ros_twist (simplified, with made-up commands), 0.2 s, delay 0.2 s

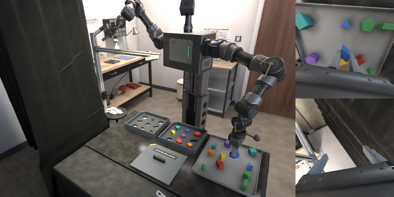R 528 -470 657, 60 -63 -50, 80 44 41, 110. L 335 584 82, 1 0 -100, 100 7 1, 25. Base. Camera 1201 874 815, -58 -69 -43, -75 66 -4

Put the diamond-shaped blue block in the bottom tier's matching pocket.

right_twist: {linear: {x: 0.000, y: 0.000, z: 0.000}, angular: {x: 0.00, y: 0.00, z: 0.00}}
right_gripper: {position: 0.110}
left_twist: {linear: {x: 0.066, y: -0.222, z: 0.020}, angular: {x: 0.01, y: 0.02, z: 0.25}}
left_gripper: {position: 0.000}
cmd_vel: {linear: {x: 0.000, y: 0.000}, angular: {z: 0.00}}
